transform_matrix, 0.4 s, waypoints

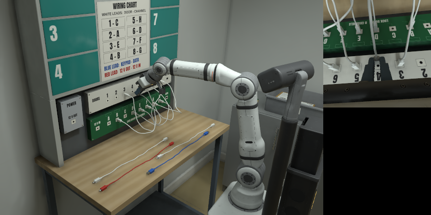R 654 62 236, 68 -6 -74, 8 100 -1, 11. Base. Camera -236 1134 774, 52 -75 -41, -81 -58 2
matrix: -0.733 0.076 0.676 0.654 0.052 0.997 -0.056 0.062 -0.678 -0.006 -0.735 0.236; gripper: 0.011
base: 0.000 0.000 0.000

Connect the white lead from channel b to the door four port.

matrix: -0.729 0.076 0.680 0.675 0.049 0.997 -0.059 0.059 -0.683 -0.010 -0.731 0.238; gripper: 0.000
